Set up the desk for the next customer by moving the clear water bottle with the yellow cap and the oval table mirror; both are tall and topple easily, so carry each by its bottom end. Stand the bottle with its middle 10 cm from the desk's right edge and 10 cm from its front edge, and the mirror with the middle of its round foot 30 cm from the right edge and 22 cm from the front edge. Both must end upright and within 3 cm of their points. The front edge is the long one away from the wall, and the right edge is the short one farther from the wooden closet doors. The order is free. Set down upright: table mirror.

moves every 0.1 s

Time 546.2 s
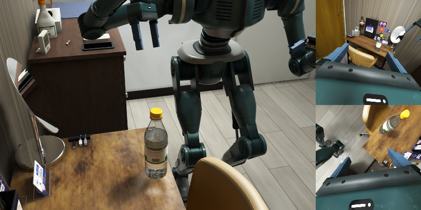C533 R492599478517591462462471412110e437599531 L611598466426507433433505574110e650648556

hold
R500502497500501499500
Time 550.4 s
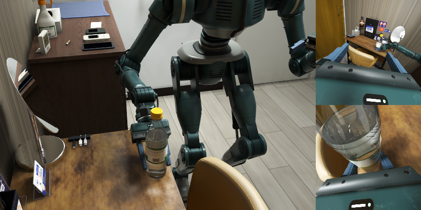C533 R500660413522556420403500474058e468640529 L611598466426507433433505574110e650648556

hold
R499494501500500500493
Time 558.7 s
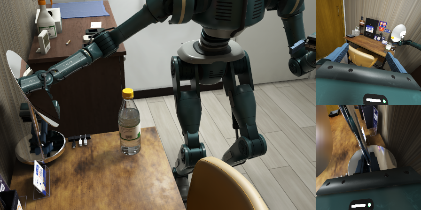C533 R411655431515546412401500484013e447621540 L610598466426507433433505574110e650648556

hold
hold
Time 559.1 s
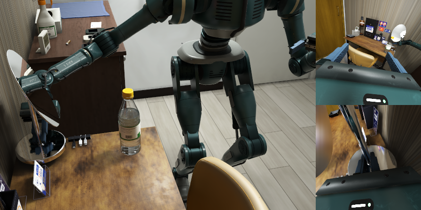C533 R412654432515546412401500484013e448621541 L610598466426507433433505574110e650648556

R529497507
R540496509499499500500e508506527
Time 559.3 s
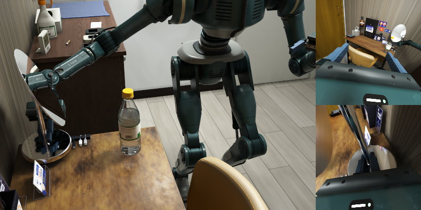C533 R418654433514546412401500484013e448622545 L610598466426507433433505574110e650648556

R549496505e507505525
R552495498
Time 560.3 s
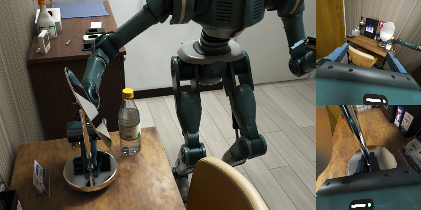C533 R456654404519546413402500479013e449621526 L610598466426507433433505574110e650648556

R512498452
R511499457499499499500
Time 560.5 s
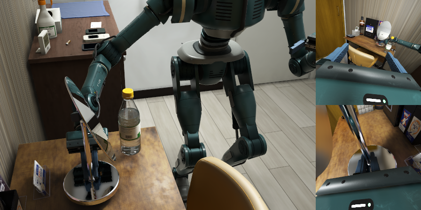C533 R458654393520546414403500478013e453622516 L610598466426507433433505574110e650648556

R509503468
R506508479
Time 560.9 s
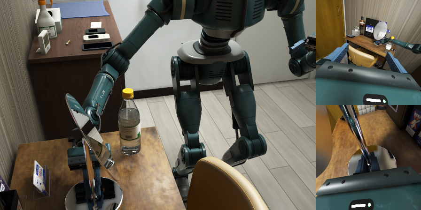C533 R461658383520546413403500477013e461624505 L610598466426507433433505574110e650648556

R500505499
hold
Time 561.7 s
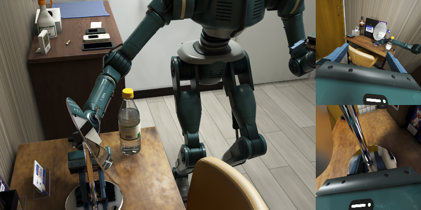C533 R461660383521545413403500477034e462625504 L610598466426507433433505574110e650648556

R498500508
R496497516
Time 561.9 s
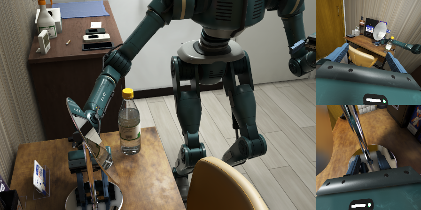C533 R461660384521545413403500477052e461625505 L611598466426507433433505574110e650648556

R491492528502500501500e480496529
R488486538503500501540
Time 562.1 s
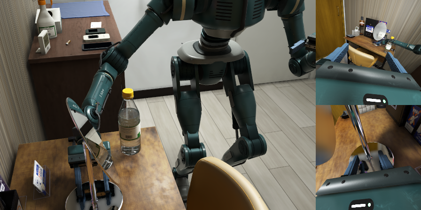C533 R459659389521546414403500477056e457625511 L610598466426507433433505574110e650648556

R485477542506500502540
R484470542509500502540
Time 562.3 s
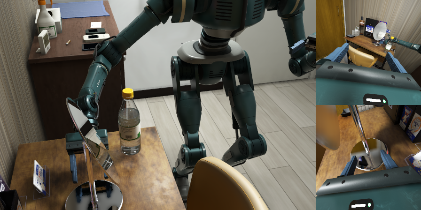C533 R456654398520549415403500477074e450620520 L610598466426507433433506574110e650648556

R484465539511500502536
R484463537512500503500e477464524
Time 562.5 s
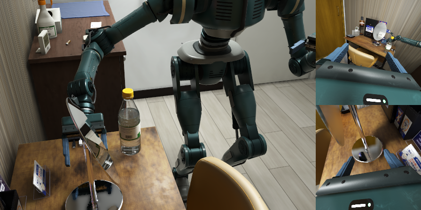C533 R454649405519554418403500477087e443611526 L611598466426507433433505574110e650648556

R485463533512500503500
R485466531512500502500
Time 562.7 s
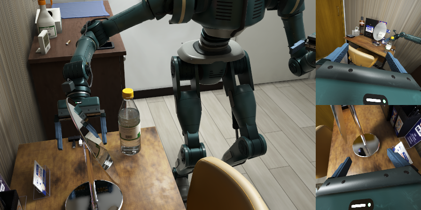C533 R449640414517563424403499477110e440606531 L611598466426507433433506574110e650648556

R488475524509500501500
R492483516506500501500
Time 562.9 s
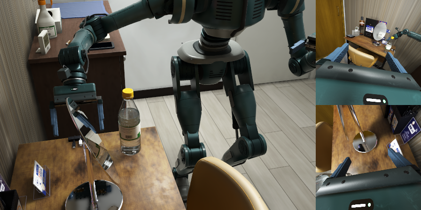C533 R447634420517568429403500477110e439603533 L611598466426507433433505574110e650648556

R496492508
hold
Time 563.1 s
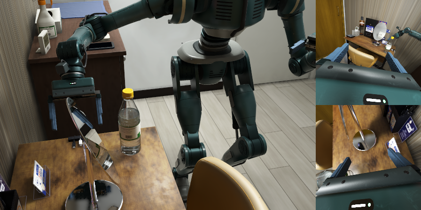C533 R446632421516570431403500477110e438603534 L610598466426507433433505574110e650648556

R499500500501500500500
hold
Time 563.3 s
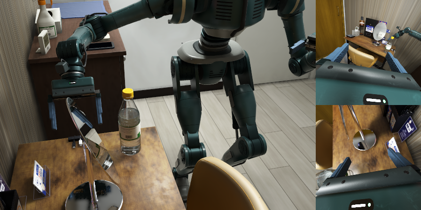C533 R446632422516571431403500477110e438603534 L610598466426507433433505574110e650648556

hold
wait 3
R500501500
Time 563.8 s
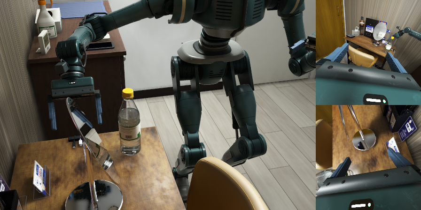C533 R446632421516571431403500477110e438603534 L611598466426507433433505574110e650648556

hold
hold
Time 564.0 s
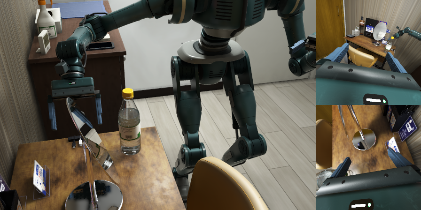C533 R446632422516571431403500477110e438603534 L611598466426507433433505574110e650648556

hold
hold
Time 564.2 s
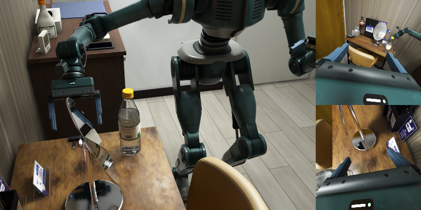C533 R446632421516571431403500477110e438603534 L611598466426507433433505574110e650648556

hold
hold
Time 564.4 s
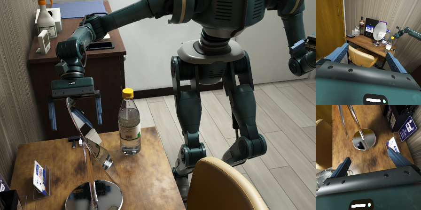C533 R446632421516571431403500477110e438603534 L611598466426507433433505574110e650648556

hold
hold
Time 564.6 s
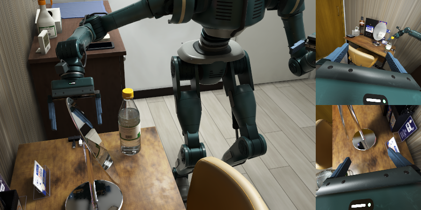C533 R446632421516571431403500477110e438603534 L611598466426507433433505574110e650648556

hold
hold
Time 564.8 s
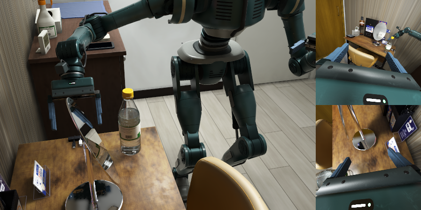C533 R446632421516571431403500477110e438603534 L611598466426507433433505574110e650648556

done
